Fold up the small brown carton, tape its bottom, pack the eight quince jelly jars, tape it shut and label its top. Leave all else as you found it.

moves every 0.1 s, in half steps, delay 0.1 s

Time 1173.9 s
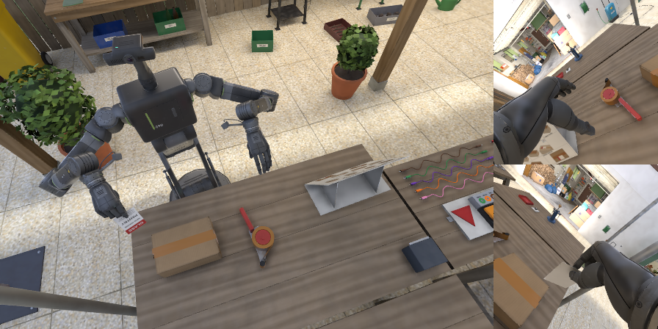C557 R380711337520594472554466423000t516542623i517553625m506545563r490543556l478542551e294721377 L499729399508597478468524592087t547489625i522385620m503389625r487394621l472400605e514730493

Lt502422454m501469483r496467481l489479482
Lt482450469m500484488r497479486l492485486
Li500497496m500491491r498490491
Rt502507497 Lt488492497i500499498r499494494l498496495
R500500502 L498500501t494496499
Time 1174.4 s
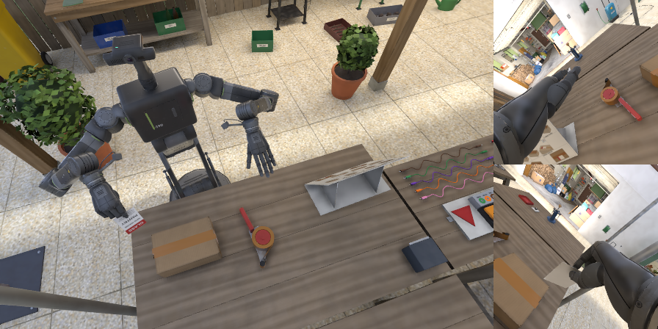C557 R380711337520594472554466423000t516542623i517553625m506545563r490543556l478542551e294721377 L499729399508597478468524592031t560399576i527357598m504348604r483358601l461382591e514730493

R507514504499490494500 L483510496502502500500r500498498
R517534506499478487500 L464524489501506502500
R527556507497462479500 L439540481503510505500r500500499
R535572509496452472500 L422552475505512505500
R541582510497444468500 L411560470507514506500r500500499
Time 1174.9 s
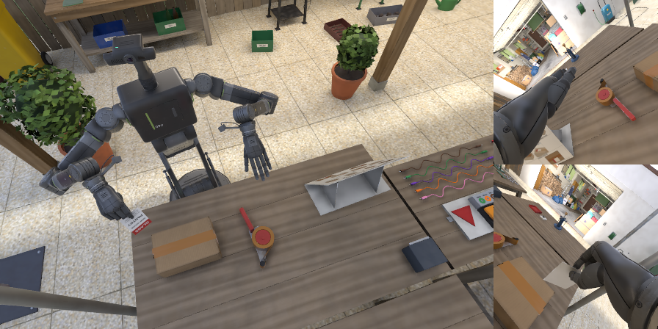C557 R385719338533591476564460434000t516542623i517553625m506545563r490543556l478542551e287727384 L491735397505598479472522593030t555396575i527357597m504347602r483355598l461381590e512735488

R545588511496442464500 L405564468507514506500
R545588509496442464500e505572530 L407564469507516506500r500500501
R544586505496446464500e548610522 L411562470507514506500
R546586505496444466500e588634518 L411562470507514506500
R550590508496442464500 L409564469506514508500
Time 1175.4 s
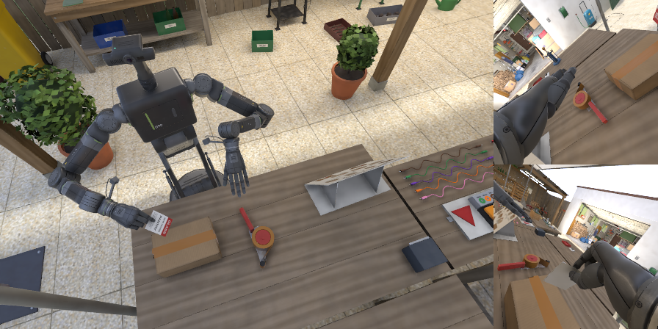C557 R396740341564577498572439469000t516542623i517553625m506545563r490543556l478542551e292748391 L468750389498599485482515597030t555396575i527357597m504347602r482355597l461381590e504745475

R549582510494444466500 L407566469506516508500r500500499
R545572509495450470500 L405568468506516508500
R535554509495462478500 L412562472505514505500r500500499
R525540506496472484500 L421552477505512505500
R515522506496482491500 L440540483503510505500
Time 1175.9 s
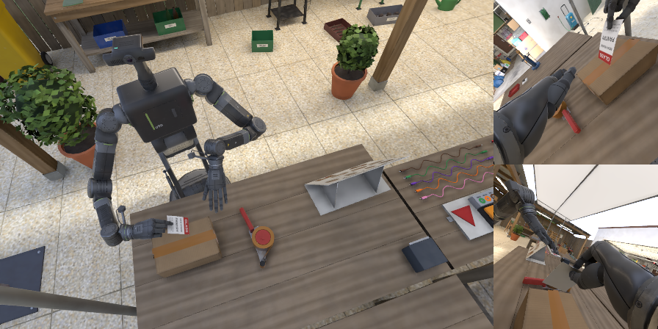C557 R407758343577559525562421498000t516541623i517553625m506545563r490543556l478542551e316763391 L445767381491599491494508599030t555396575i527357597m504347602r482355597l461381590e493755464

L455528489501508502500
R501500502 L474516496500504502500
L490504500
L500500502
hold
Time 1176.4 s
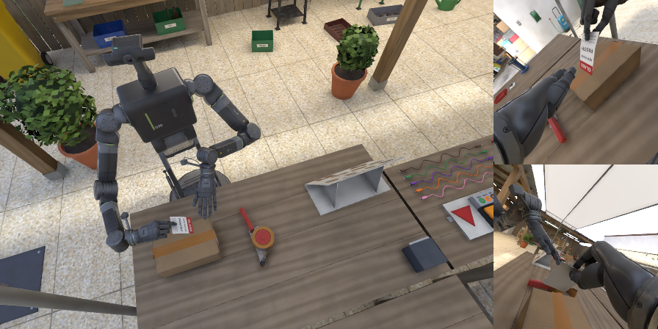C557 R408760343577557529559420503000t516541623i517553625m506545563r490543556l478542551e319763390 L437772379489599493498507600030t555396575i527357597m504347602r482355597l461381590e489757462

hold
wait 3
Rt501508498i501493498
hold
hold
hold
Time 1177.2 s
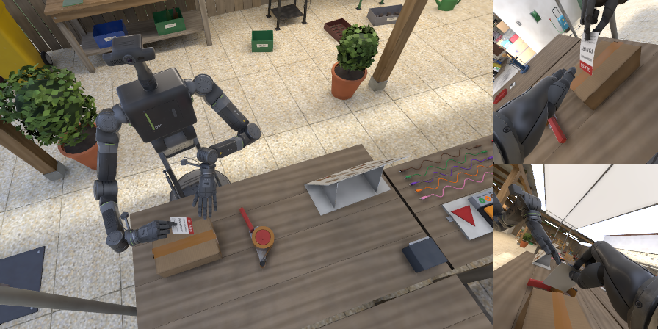C557 R408760343577558529559420503000t516542624i516553625m506545563r490543556l478542551e318763390 L437772379489599493498507600030t555396575i527357597m504347602r482355597l461381590e489757462

R499508504
R499520504498498500500
R499534504497498497500
R498542501497498497500
R494548501496498501500
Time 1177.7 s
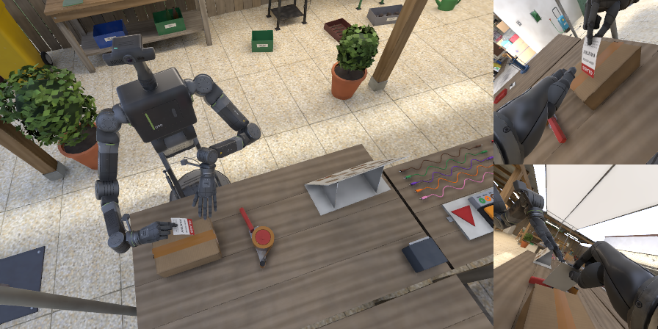C557 R408766344577557529558419505000t516542624i516553625m506545563r490543556l478542551e320765391 L437772379489599493498507600030t555396575i527357597m504347602r482355597l461381590e489757462

R490548500495498503500
R484546498494498507500
R478544497496498509500
R473542493495498513500
R475540494495500513500e485490492
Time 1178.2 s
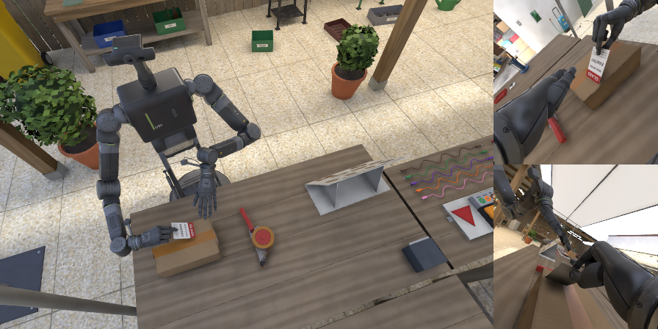C557 R403778342573562528563423509000t516542624i516553625m506545563r490543556l478542551e320765392 L437772379489599493498507600030t555396575i527357597m504347602r482355597l461381590e489757462

R479536495494500515500
R484530498495500513500
R488524497496500509500
R494518501496500507500
R498508501
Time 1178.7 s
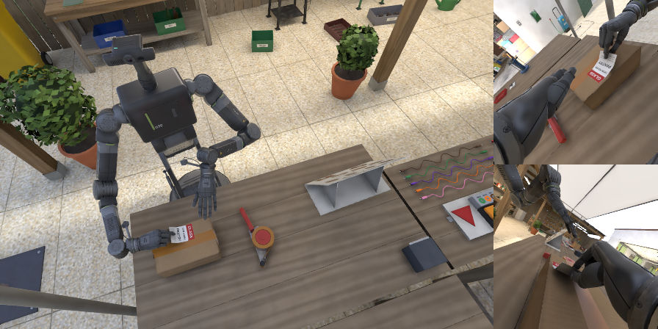C557 R399786341567570525570429511000t516542624i516553625m506545563r490543556l478542551e318763391 L437772379489599493498507600030t555396575i527357597m504347602r482355597l461381590e489757462

hold
R500498502
hold
hold
L484508498
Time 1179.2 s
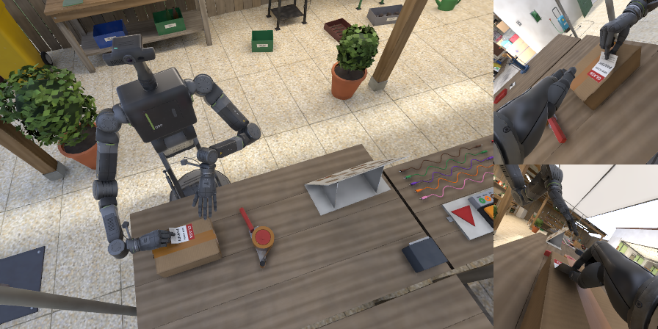C557 R399787341566571525570430512000t516542624i516553625m506545563r490543556l478542551e318763391 L437772379489599493498507600030t555396575i527357597m504347602r482355597l461381590e489757462

L465522493
L444538486
L430548483e453522472
L419556478
L417558478500500500500
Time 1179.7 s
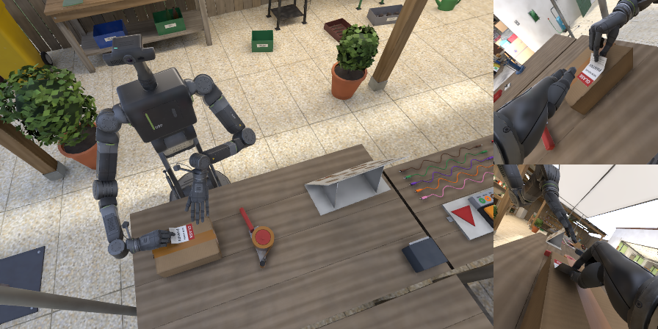C557 R399787341566571525570430512000t516542624i516553625m506545563r490543556l478542551e318763391 L423782375489599493498507600030t555396575i527357597m504347602r482355597l461381590e480762457

Ri501492497 L428558482
L443558488
L467552494
L482546498
L492538500
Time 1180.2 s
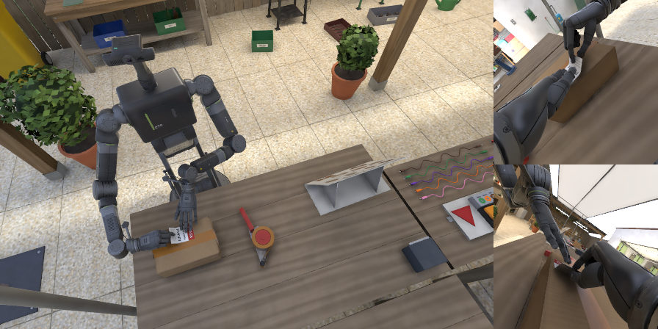C557 R399787341566571525570430512000t516542624i516553625m506545563r490543556l478542551e318763391 L410796371489599494499506600030t555396575i527357597m504347602r482355597l461381590e469768455

L494532501
L496524501
L498520501r500501502
L500516502i501501501m500503504r500501502
Ll499497497
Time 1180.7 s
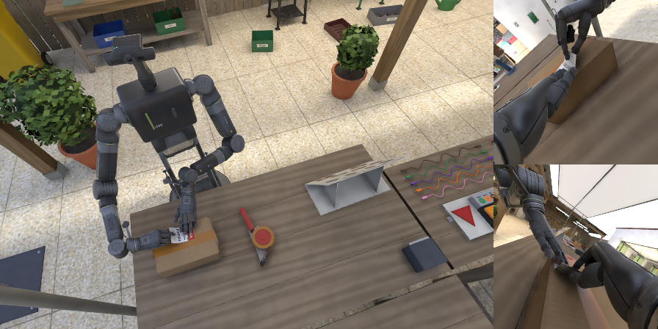C557 R399786341566571525570430512000t516542624i516553625m506545563r490543556l478542551e318763391 L409800371489599490498510599032t555396575i526356595m504343598r482353594l461381590e468770456

Li501501502m501505506r500503504l499497496
Ll499497496
Li500502503m500506507
R501498502500500498500t501504499i501496499 Li500501502m500507508r500505505
R500496500502500492500t501500500i500499500 Li500501501m500507508r500505505
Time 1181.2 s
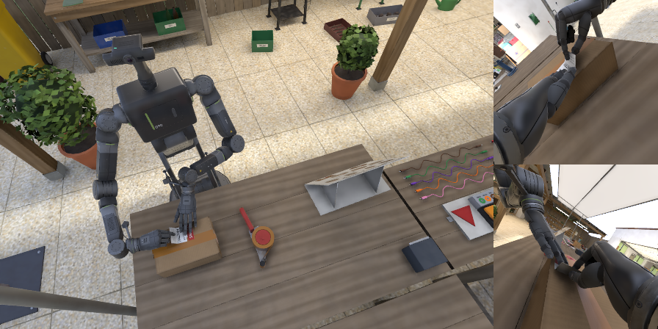C557 R399786341567570525570430512000t515541624i516553625m506545563r490543556l478542551e318763391 L409800370489599489498511599031t555396575i527356596m504344598r482353595l460379588e468770457

R500494500505500489500t500499500i500501500 Lm501508509
R500494500505500489500t500498500i500502500 Lr500505506
R500494502504500491500t500498500i500503500 Lm501508509
Rt500498499i499504500 Lm501508509
Rt500492499i498509500m500499504r500498504l500499503 Lm501508509
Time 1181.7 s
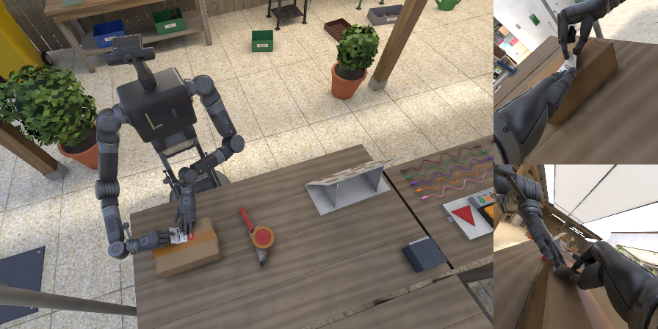C557 R399786341572564527564424509000t515536624i516555625m506545563r490543556l478542551e320765391 L409800370489599489498511599030t555396575i527357598m504345600r482355597l460379588e468770457

Rt501485499i499514500r500499503 Lm501509509
Rt501485499i499512500m500499508r500498507l501498506 Lr500505505
Rt501488499m500500505r500499504l500499503 Li501500498m501509509
Rm500501504r500500504l500500503 Li501499498
Rt501496500m500500502r500500502l500500502 Li500499497m500509509
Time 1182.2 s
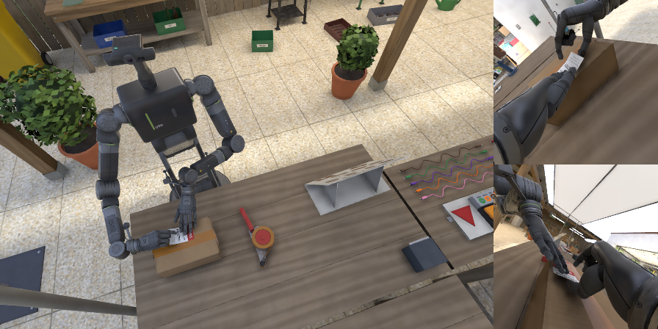C557 R399786341572564527564424509022t515520623i515570625m507544571r490541563l478540557e320765391 L409799370489599489498511599029t555396575i527358599m505346601r483355597l460379588e468770457

Rt501498501m500500502r500500502 Li500498496m500509510
Rt501499501m500500502r500500502 Li500497495
Rt501500501m500500502r500500502l501500501 Li500497493m500509510
Rt501501501r500499501 Li500496493r500504505
Rr500499501 Li500498496
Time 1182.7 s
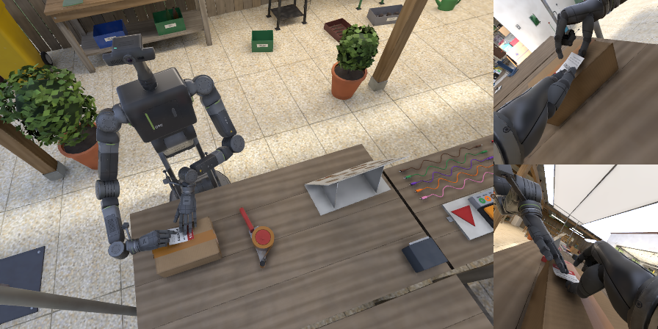C557 R399785341572564527564424509022t515520624i515570625m507544574r490541566l479540559e320765391 L409799370489599489498511599031t555396575i527355594m504346601r482355597l460379588e468770457

Rt501502500l500499501 Li500501502
Rt501502500 Lm500509509
Rt500503500 Li500502504r500504505
R504500501 Lm500509510
Li500501501m500510510r500505505
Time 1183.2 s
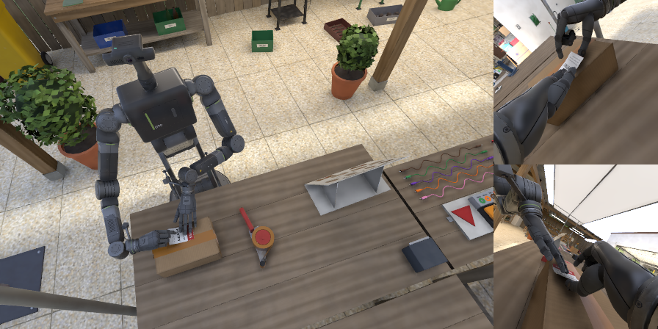C557 R399786341572564527564424509019t516523624i515570625m507544574r490540566l478539560e319765391 L409800370489599489498511599031t555396575i527356596m504345601r482354597l460379588e468770457

Rt499501500 Lr500508508
Lr500507507
R502498500 Lm500510510r500504504
Lm500510510
L502516509
R494498499
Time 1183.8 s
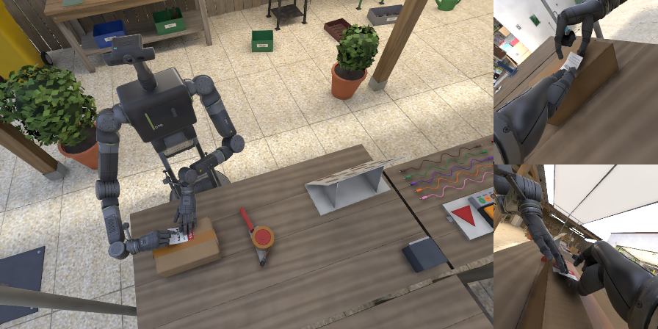C557 R399786341572564527564424509018t515524624i515570625m507544574r490540566l478539560e320765391 L409799370490599488498511599030t555396575i527357597m504346601r482355598l460379588e468770457

R484498496
R473496491500500498500 Lr500504504
R469496490 Lm501511511
R464492489501500496500
R458488488
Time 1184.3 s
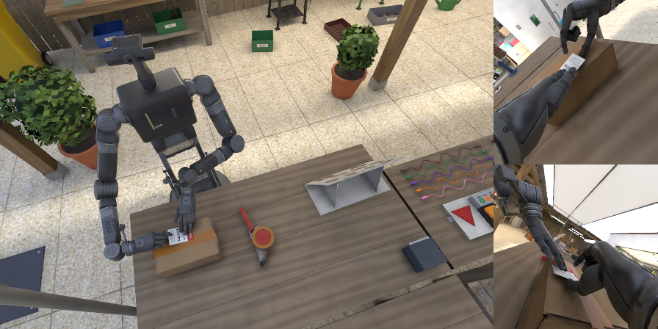C557 R393785339573563528563423509018t515524624i515570625m507544574r490540566l478539560e318763390 L409799370489599488498512599030t555396575i527357597m504346601r482355597l460379587e468770457

R448472485500500502500
R442452484497500505500
R437430480496500507500
R438422483496500509500e448460487
R447424483497500512500 Lm500511512
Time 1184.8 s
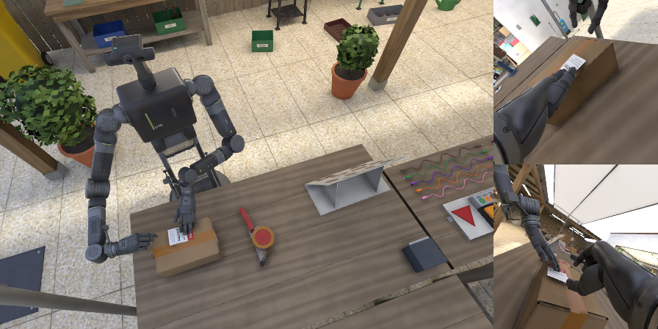C557 R378773334570566526566426510018t515524624i515570625m507544574r490540566l478539560e309757389 L409799370489599488498512599030t555396575i527357597m504346601r482355597l460379587e468770457

R454434487498500510500
R467450490499498506500 Lm501512512
R475462494499500504500
R488480497499500504500
hold
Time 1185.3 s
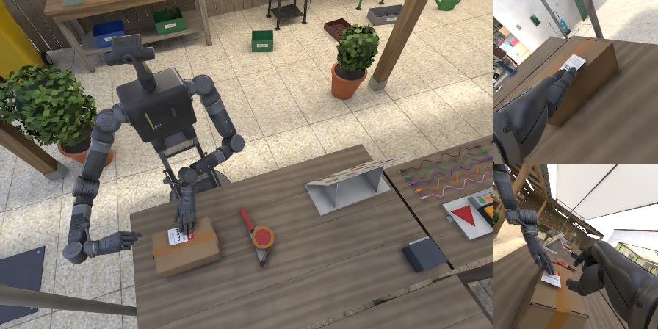C557 R370762332566571525570430511018t515524624i515570625m507544574r490540566l478539560e302751387 L409799370489599488498512599030t555396575i527357597m504346602r482355597l460379587e468770457

Lm500511511r500504505
hold
R502498500
L506514510r500504504
L512510511r500503504
L521508513
L527504515m499512511r499503503
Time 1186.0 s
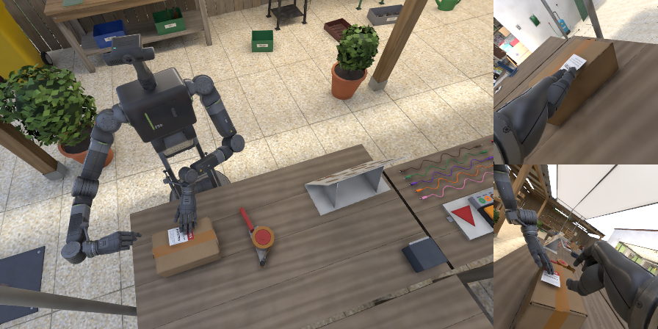C557 R370762331566571525571430511018t515524624i515570625m507544574r490540566l478539560e302751386 L410799370489599489499511599030t555396575i527357597m506346602r484355598l460379587e469769457

L527504515r499507507
L523504514r499507507e516492500
L512508509m496509508r498501500l500498497
L501510504509498498500m495509507r497499498
L488512499509500496500r497498497
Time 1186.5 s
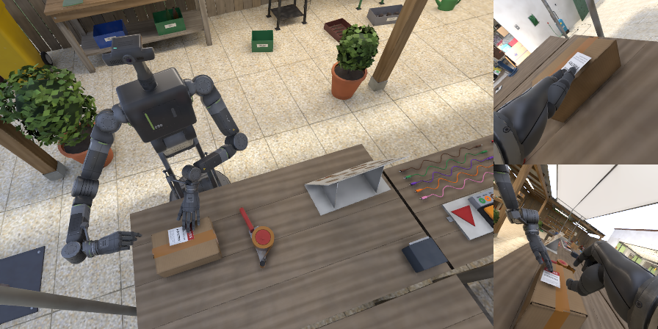C557 R370762332566571525571430512018t515524624i515570625m507544574r490540566l478539560e302751386 L413798372489599489500511599028t555396575i527357597m507351606r484359603l460379587e472768458

L476512496508500494500m495508507r497498496
L468514494508502494500m497507506r499498495
L463514491510504494500m501506506
L462512489510504494500m502506507r501499496
L459510490510504494500m505507508r502499498
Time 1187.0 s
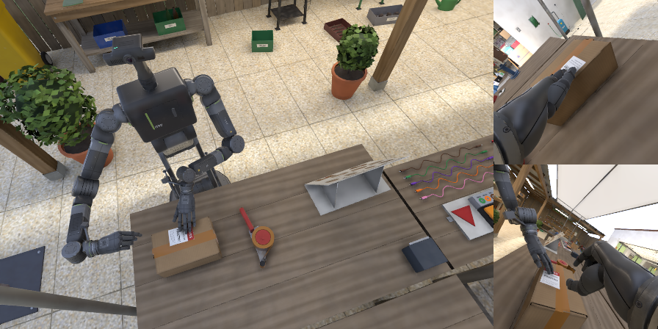C557 R370762332566571525571430512018t515524624i515570625m507544574r490540566l478539560e303751386 L407799370495599489501511599028t555396575i527357597m497349603r481358599l461379587e465768453

L461508492507504496500m507507508r502498499
L461508492m508507508r501498500
L463506493507504498500m508507508
L463506493507504496500m506507508
L467504494m507507508e474486471
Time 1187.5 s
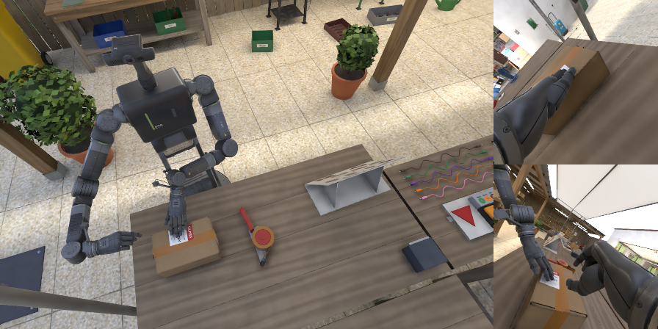C557 R370762331566571525571430512018t515524624i515570625m507544574r490540566l478539560e302751386 L398799367498599490502510599030t555396575i527357597m501347602r482355597l461379587e457768448

L472504495m508507508e482482471
L482498498e494478474
L491488502506502499500m506506507e502478476
L497470503e512466468
L500452502m503504504e519458464
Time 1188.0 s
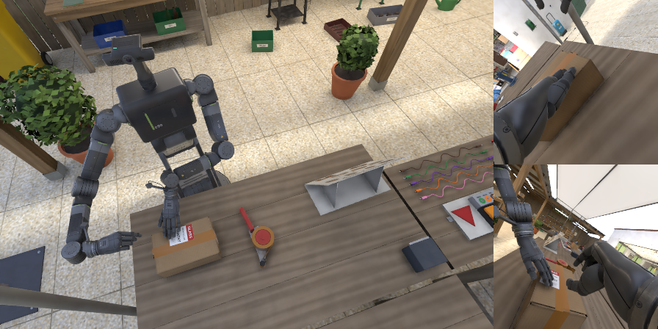C557 R370762331566571525571430511018t515524624i515570625m507544574r490540566l478539560e302751386 L393798365500600491503509600029t555396575i527357597m508349605r482355597l461379587e457763442

L511432505503500503500m499502502e526460471
L528422511502498507500m496497496e532470485
L543418517502496509500m496494494
L551418517500496510500m497494494
L550426516500496510500m499496495
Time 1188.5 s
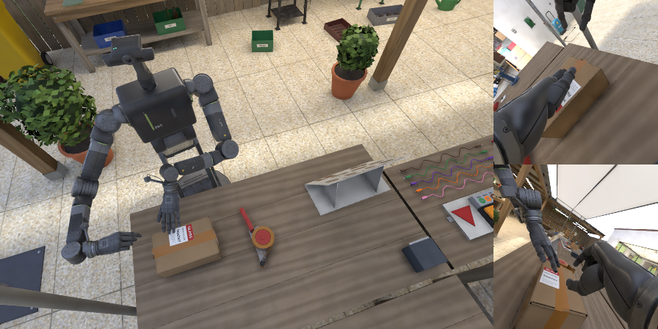C557 R370762331566571525571430511018t515524624i515570625m507544574r490540566l478539560e302751386 L398781367495600493501507600028t555396575i527357597m505351607r482355597l461379587e465756439

L544434515500496508500m499497496
L534448512502498507500m500496495
L524460510501498504500m500496496
L515476506m500497496
L507488506m500498497
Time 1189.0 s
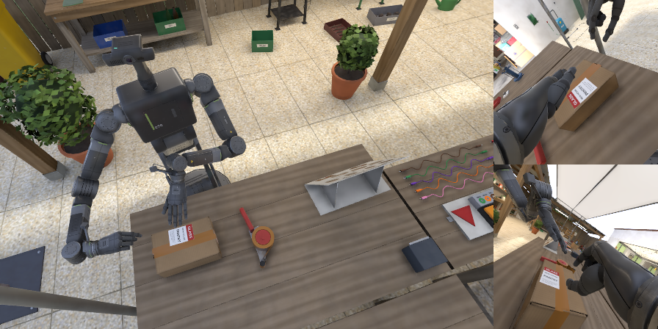C557 R370762331566571525571430511018t515524624i515570625m507544574r490540566l478539560e302751386 L407768370489599493498507600030t555396575i527357597m505347603r482355597l461378587e471753440

L503496503m500500499
Ll499497497
Lm500501501
L505496505
L526492512498498500500l500501500
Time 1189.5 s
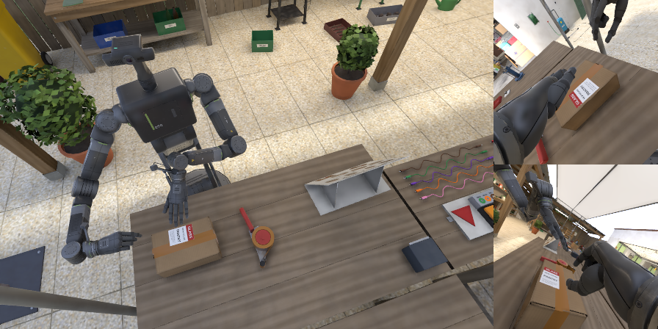C557 R370762331566571525571430511018t515524624i515570625m507544574r490540566l478539560e302751386 L407767370490599493498507600030t555396575i527357597m505347602r482355597l460376584e472753440

L554486522498494500500
L585478531497490497500l500501501e561490538
L606472538495488497500
L620466542493488494500
L621468544495488495500
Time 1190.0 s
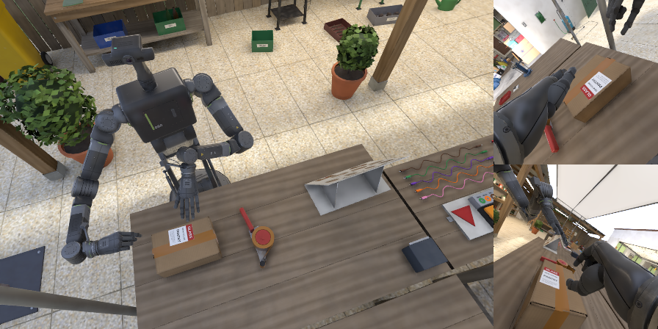C557 R370762331566571525571430511018t515524624i515570625m507544574r490540566l478539560e302751386 L425763376492599489492510599029t555396575i527357597m505347602r482355597l460377585e486751450

L625466545495488495500
L625468545495486495500
L623468545493486494500e567468587
L623468545493488494500
L627466546496488493500
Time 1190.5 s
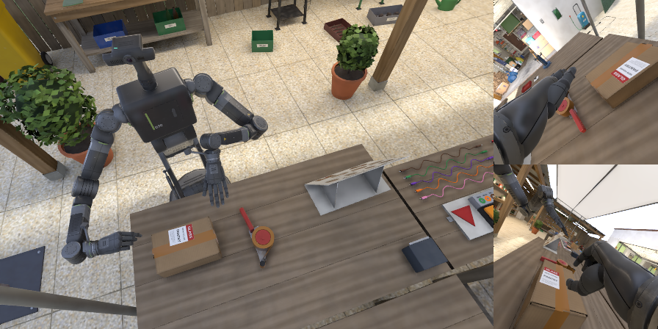C557 R370762331566571525571430511018t515524624i515570625m507544574r490540566l478539560e302751386 L456755386498599483481516597029t555396575i527357597m505347602r482355597l460377585e504745472

L627466546495486495500
L627466546495486495500
L621470544493486494500
L607472541495488495500
L590476535495490495500
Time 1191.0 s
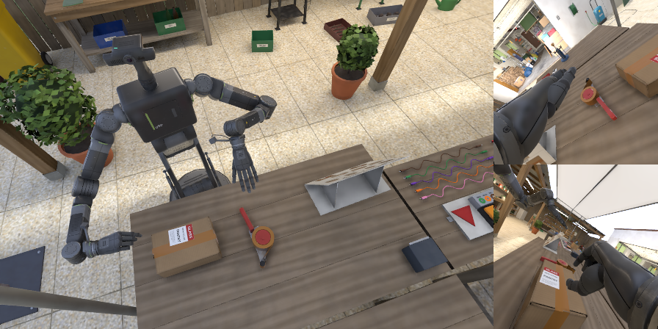C557 R370762331566571525571430511018t515524624i515570625m507544574r490540566l478539560e303751386 L486747396505598479472522593029t555396575i527357597m505347602r482355597l460377585e513735496

L570480525497492497500
L549486518
L526492511
hold
hold
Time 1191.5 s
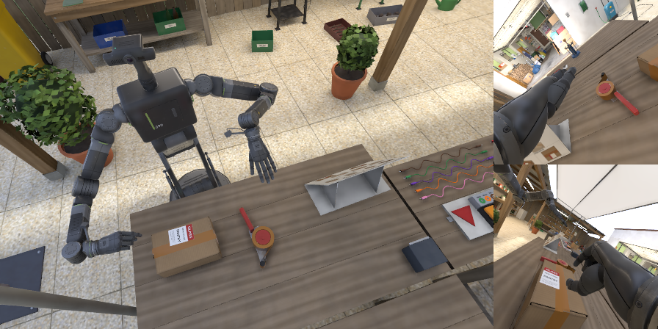C557 R370762332566571525571430512018t515524624i515570625m507544574r490540566l478539560e303751386 L500744401507597477468524592029t555396575i527357597m505347602r482355597l460377585e514729505

hold
hold
hold
L498498500
hold
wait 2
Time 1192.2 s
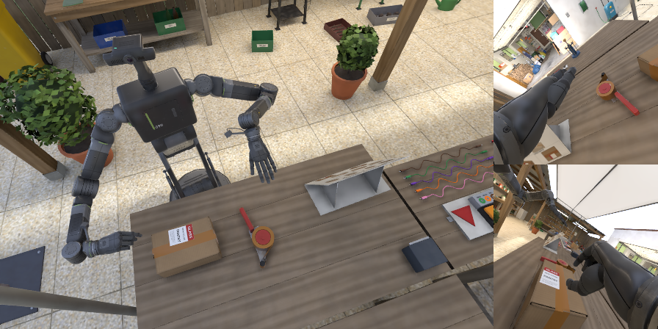C557 R370762331566571525571430512018t515524624i515570625m507544574r490540566l478539560e303751386 L500744400507597477468524592029t555396575i527357597m505347602r482355597l460377585e514730504

hold
hold
hold
hold
hold
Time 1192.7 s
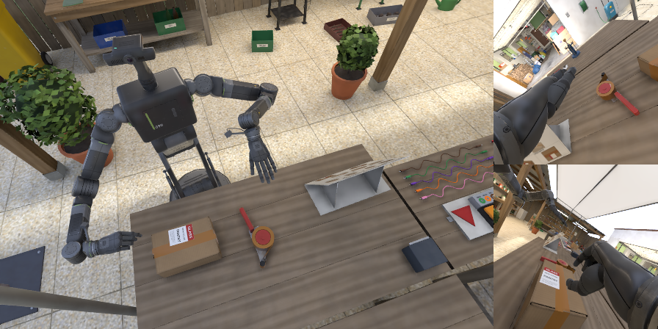C557 R370762331566571525571430512018t515524624i515570625m507544574r490540566l478539560e303751386 L500744400507597477468524592029t555396575i527357597m505347602r482355597l460377585e514730504

hold
hold
hold
hold
hold
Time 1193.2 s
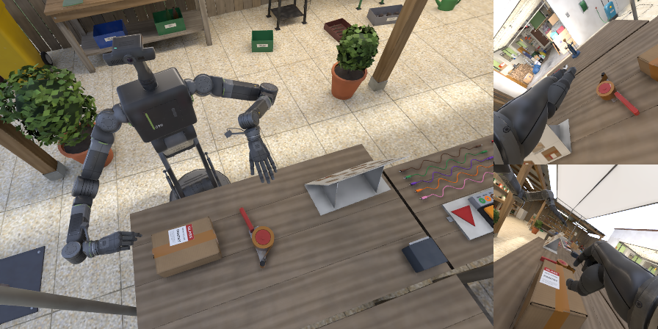C557 R370762331566571525571430512018t515524624i515570625m507544574r490540566l478539560e303751386 L500744400507597477468524592029t555396575i527357597m505347602r482355597l460377585e514730504

done
